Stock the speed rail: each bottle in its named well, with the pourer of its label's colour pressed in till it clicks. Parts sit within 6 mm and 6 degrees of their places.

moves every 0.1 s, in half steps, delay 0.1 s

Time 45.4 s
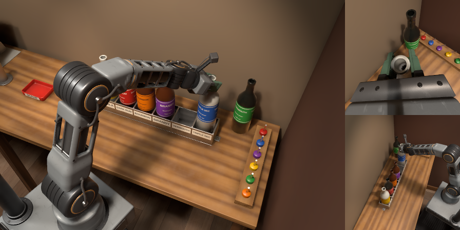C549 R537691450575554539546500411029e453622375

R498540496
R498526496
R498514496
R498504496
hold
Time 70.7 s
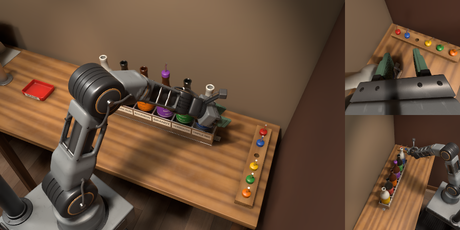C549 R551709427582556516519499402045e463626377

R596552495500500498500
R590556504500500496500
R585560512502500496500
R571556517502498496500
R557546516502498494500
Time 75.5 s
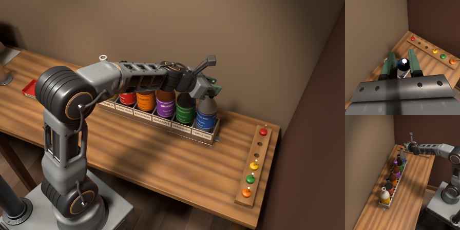C549 R531678440578551535542499409027e444617364

R468488536502488502500
R482494523502492502500
R493498511
R498500504
hold
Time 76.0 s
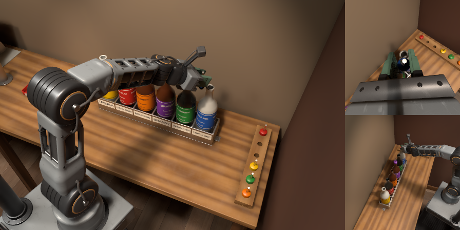C549 R527677444576551539546500411027e443617364

hold
R513500507500500502500
R527500516
R535504520
R533506516
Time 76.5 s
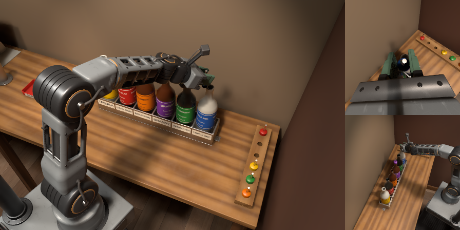C549 R532678447575552539546500411027e446618367

R525508510
R515512507
R504518504
R500522502
R500524500
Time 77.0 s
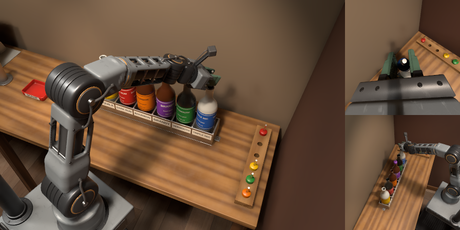C549 R536682449576552539546500411027e449619371

R500526500
R500532500
R500536500
R500538500
R500534500
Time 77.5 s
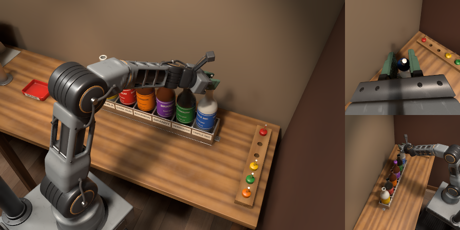C549 R536685449577549540546501411027e451620372

R500514500494500506500
R500496500
R500492500
R500490500
hold
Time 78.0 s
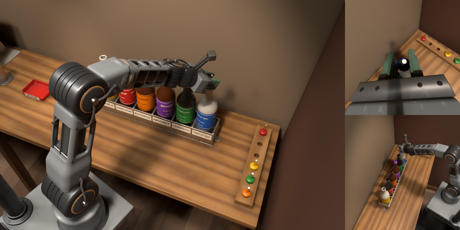C549 R536685449575553539546500411027e450620372

hold
hold
hold
hold
R498496498502500500518
hold
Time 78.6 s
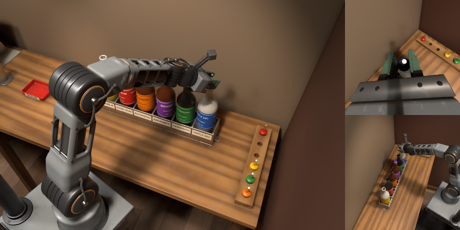C549 R536684449575553539546500411027e450620372

R498498498
R498498500
R496498498
R492502495
R483498491498500500500
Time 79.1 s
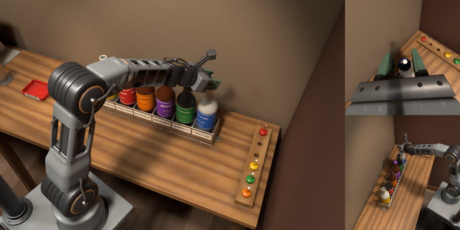C549 R535684449576552540546500411045e450619371

R471490484
R458474479502498498500
R460458477506496496500
R484440479512498493500
R515432485515498491500
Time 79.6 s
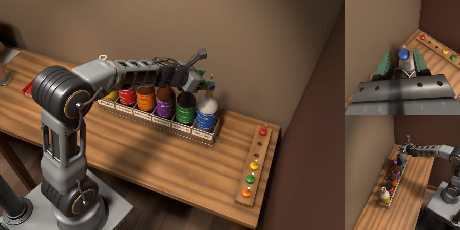C549 R527677444576549542548501412045e442616362

R547440487515502491500
R567456483511504491500
R583490482504506494500
R591520482498506496500
R587552484492506501500
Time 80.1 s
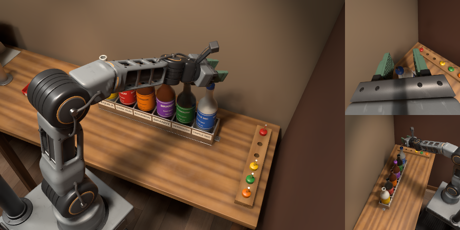C549 R543667440580540544546506411045e448618365

R579574484490504505500
R573586487490504505500
R568594491492504507500
R562596500494504506500
R559598506494504504500
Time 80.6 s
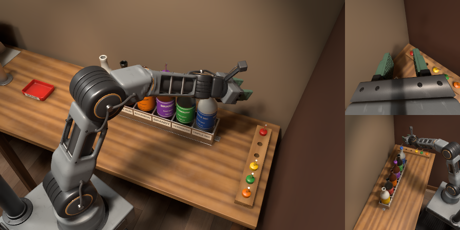C549 R563688437580547538542501409045e466626375

R555600510496504502500
R553600512498504502500
R553598512
R551596512
R545586513
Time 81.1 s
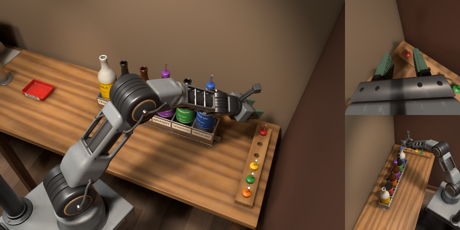C549 R580716441580549535540500408045e483643384

R535570512
R523548506
R514530503500500498500
R506514502
hold
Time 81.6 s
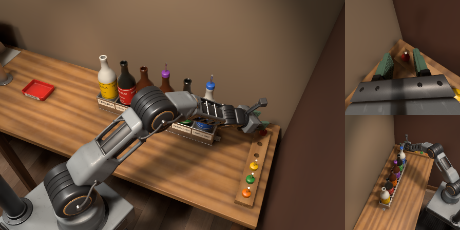C549 R586728443580548535540500408045e489654388

hold
R506512504
R517528509502500500500
R527548512
R531556514
